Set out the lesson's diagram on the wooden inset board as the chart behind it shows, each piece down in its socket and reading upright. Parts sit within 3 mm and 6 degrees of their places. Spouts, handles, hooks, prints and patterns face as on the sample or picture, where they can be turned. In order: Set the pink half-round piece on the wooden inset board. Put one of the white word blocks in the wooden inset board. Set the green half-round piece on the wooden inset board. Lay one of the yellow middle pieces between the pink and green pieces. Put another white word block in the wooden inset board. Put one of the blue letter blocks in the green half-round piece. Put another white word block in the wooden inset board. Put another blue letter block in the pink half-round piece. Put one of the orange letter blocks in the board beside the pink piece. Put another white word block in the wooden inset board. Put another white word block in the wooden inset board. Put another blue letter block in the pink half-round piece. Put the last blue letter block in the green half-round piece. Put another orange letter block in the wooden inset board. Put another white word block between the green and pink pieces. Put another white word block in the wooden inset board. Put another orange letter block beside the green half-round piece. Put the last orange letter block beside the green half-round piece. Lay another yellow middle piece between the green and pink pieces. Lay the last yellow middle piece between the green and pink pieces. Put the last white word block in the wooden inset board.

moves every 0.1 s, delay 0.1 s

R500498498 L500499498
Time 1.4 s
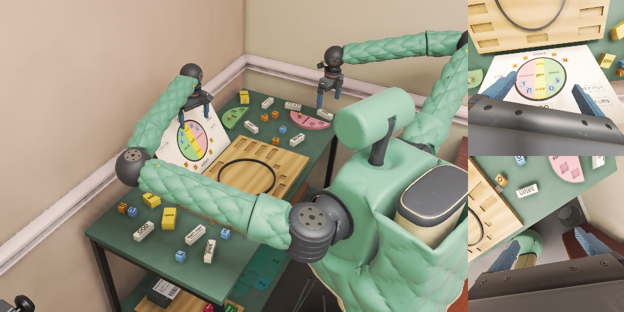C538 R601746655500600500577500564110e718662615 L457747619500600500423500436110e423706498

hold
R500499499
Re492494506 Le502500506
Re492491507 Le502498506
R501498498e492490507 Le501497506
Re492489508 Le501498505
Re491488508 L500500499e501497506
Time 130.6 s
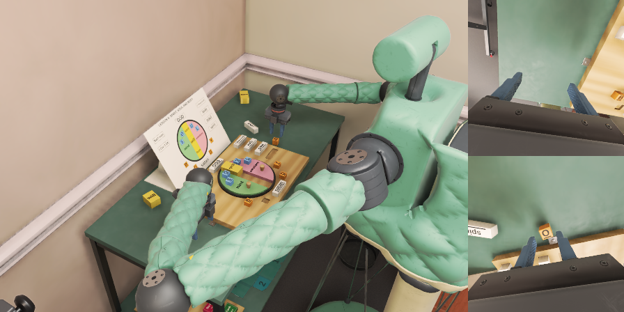C538 R548795664500600500585500447040e675739662 L469780504500600500550500586091e459697381

hold
hold
hold
R500499499
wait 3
R501499500500497500500
R500500499500494500500
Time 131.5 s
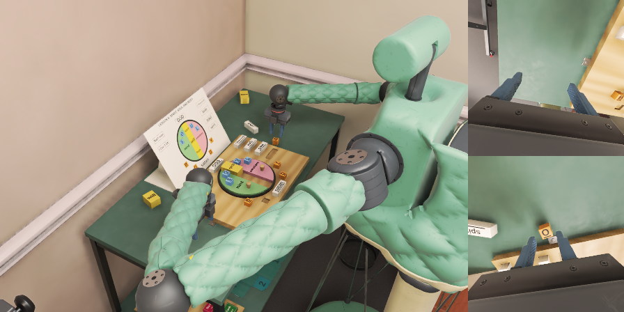C538 R548795664500600500585500448040e675739662 L469780504500600500550500586091e460697381

R500503499500492500500
R501507499500492500500
R501512500501493500500
R501515500501496500500
R501516500500498500500
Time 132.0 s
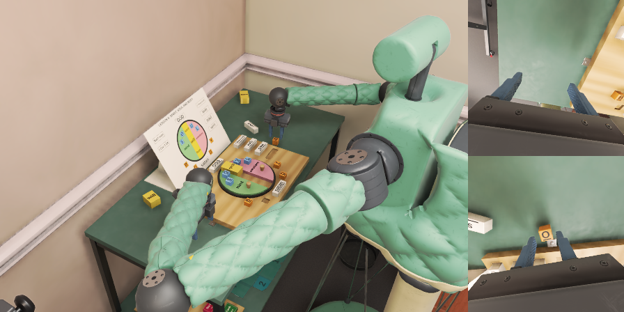C538 R548800664500600501591500459040e674739662 L469780504500600500550500586091e459697381

R501513500
R501508499
R501504499
hold
hold
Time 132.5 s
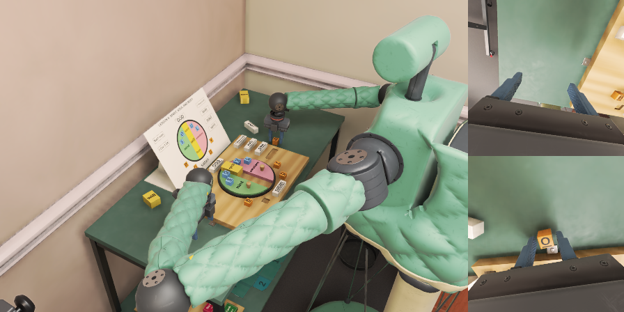C538 R548805664501600500592500460040e674742661 L469780504500600500550500586091e460697381

R500499500500500501460
hold
R501499500500500500500
hold
hold
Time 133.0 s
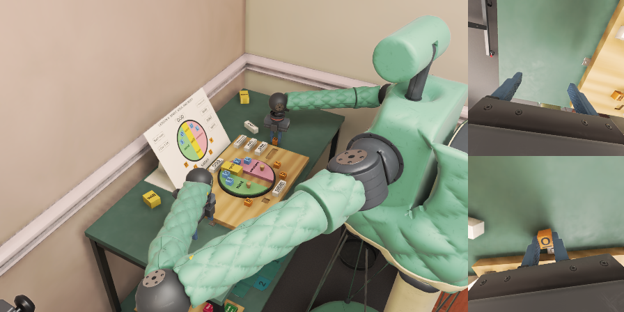C538 R548805664500600500592500460024e674742661 L469780504500600500550500586091e460697381

hold
R501491499
R501482498
R500472493500497500500e494491506
R498466484500492500500
R495465469500486500500
R493470455500480500500
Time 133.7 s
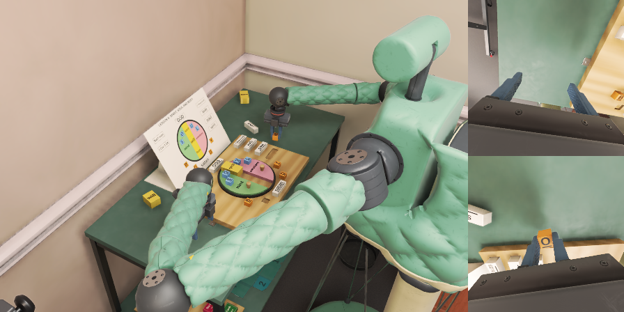C538 R547795661500600500594500465024e674738663 L469780504500600500550500586091e460697381

R491478443500476500500
R490485437499473500500
R490493434499473499500
R490496434500473500500e465513496
R490498435500473500500e462513495
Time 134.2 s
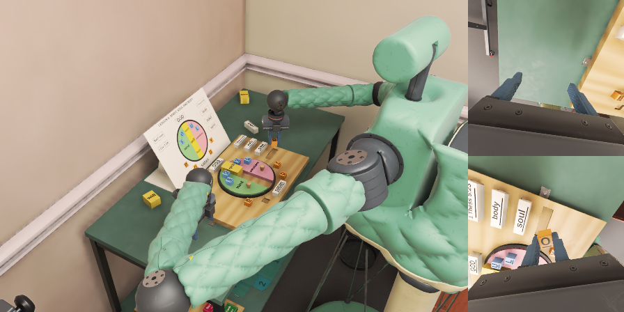C538 R542785631500600500600500508024e664741663 L469780504500600500550500586091e459697381

R490498435499473500500e460515492
R489500433499473500500e456517489
R489499434500474500500
R490499434500473500500
R491500436499474500500
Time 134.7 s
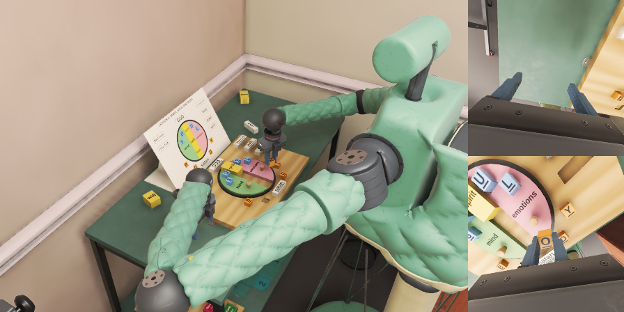C538 R535785596500600501584500555024e643749659 L469780504500600500550500586091e459697381

R491502438499475500500e448503488
R492505443500477500500e448493493
R493511455500484500500e460498490
R496517467499491500500e476509486
R499521481
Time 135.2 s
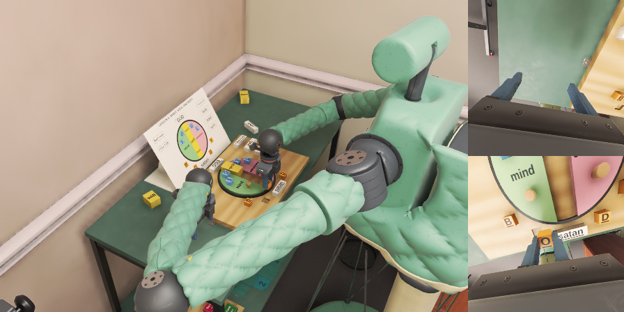C538 R530788566500600501554499584024e618751653 L469780504500600500550500586091e459697381

R501520494
R501515499
R501510500
R501504500
R501501500
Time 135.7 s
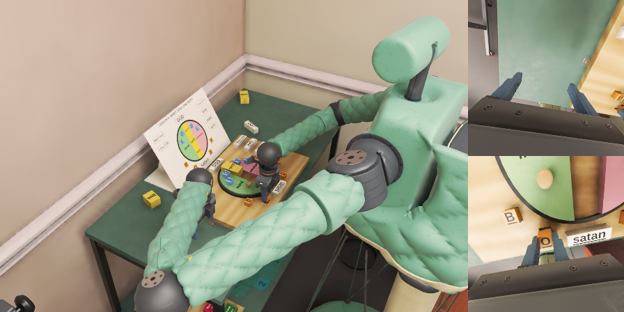C538 R529797561500600500551500586024e617756649 L469780504500600500550500586091e459697381

hold
hold
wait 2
R502498501
hold
hold
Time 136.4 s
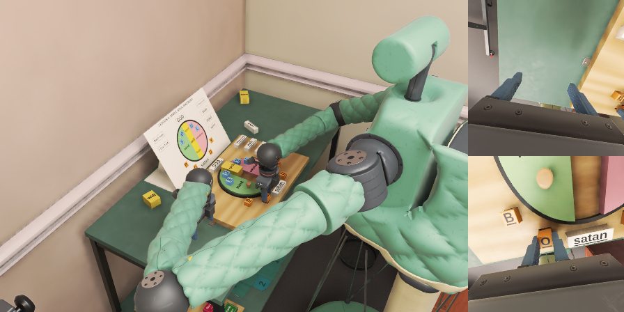C538 R529798561500600500551500586024e617756649 L469780504500600500550500586091e459697381

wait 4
R501501500500499500500
R500503500
R500504500
R501504500
R502503501
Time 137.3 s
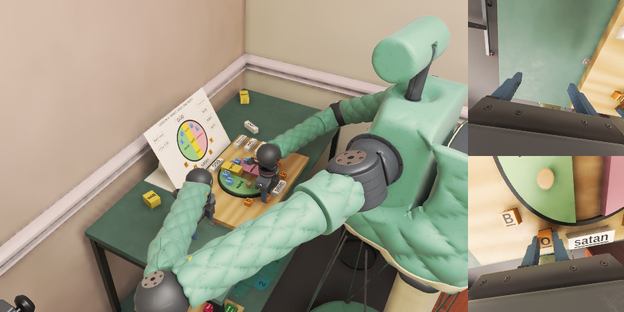C538 R529799561500600500551500586024e617756649 L469780504500600500550500586091e459697381

R502504501
R501505500
R501503499
hold
hold
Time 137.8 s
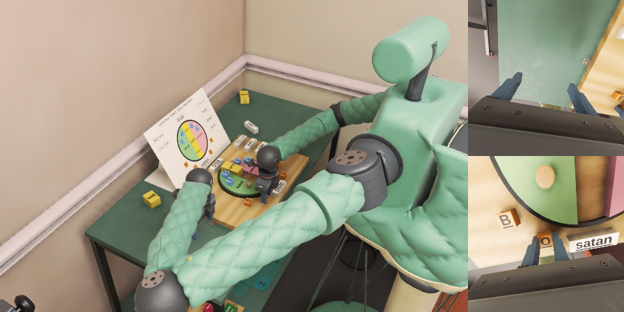C538 R529801561500600500551500586024e618757649 L469780504500600500550500586091e459697381

R502500500500500500510
R502500500500500500508
hold
hold
R501494500
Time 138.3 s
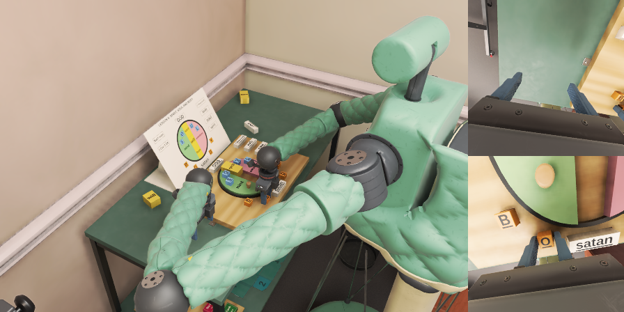C538 R529802561500600500551500586032e618757649 L469780504500600500550500586091e459697381

R501487500
R501479503
R500474510
R499474523500501501527e504482514
R498480540501503501500e515478520
